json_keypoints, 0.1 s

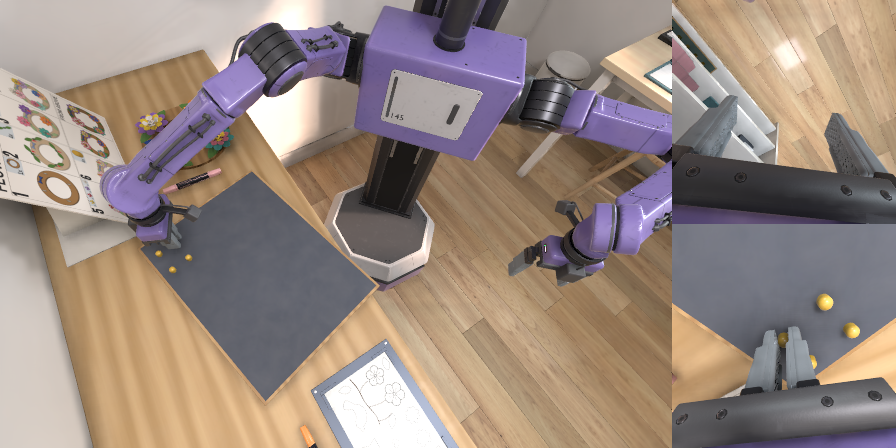R 565 -469 25, 0 0 -100, 89 46 0, 12. L 402 328 89, 0 0 -100, -11 99 1, 94. Base. Camera 782 -47 739, -47 -10 -88, -30 95 6
{"right": {"points": [564.7, -469.1, 144.8, 550.8, -476.1, 24.8, 579.1, -461.6, 24.9]}, "left": {"points": [402.6, 327.2, 209.2, 396.0, 384.5, 89.5, 408.2, 271.1, 88.9]}, "base": [0.0, 0.0, 0.000]}

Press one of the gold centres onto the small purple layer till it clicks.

{"right": {"points": [548.8, -470.5, 177.1, 540.3, -475.1, 57.1, 557.8, -465.5, 57.1]}, "left": {"points": [402.7, 327.2, 209.2, 396.1, 384.5, 89.5, 408.3, 271.1, 88.9]}, "base": [0.1, 0.0, 0.000]}
